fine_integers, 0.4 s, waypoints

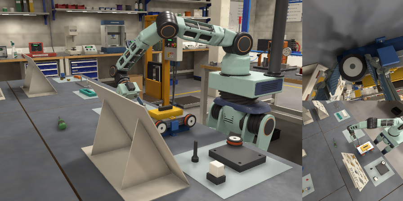R 489 -126 55, -1 77 -64, -100 -1 0, 56. Base. Camera 1074 886 442, -52 -82 -26, -84 54 0
48864,-12597,5467,-17072,16915,8006,5635,0,0,0

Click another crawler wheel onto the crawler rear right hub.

48833,-12608,5565,-17040,16920,8006,7355,1,-17,-3
